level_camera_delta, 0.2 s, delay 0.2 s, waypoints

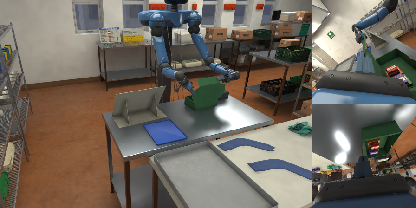R 320 735 1803, 57 75 34, -47 -4 88, 2. L 556 667 1955, -88 0 -47, -33 71 62, 2. Base. Camera 927, 1 42 91, 100 -2 0

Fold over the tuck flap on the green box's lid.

R500500500500500500498 L498513505459500479498 B500500500
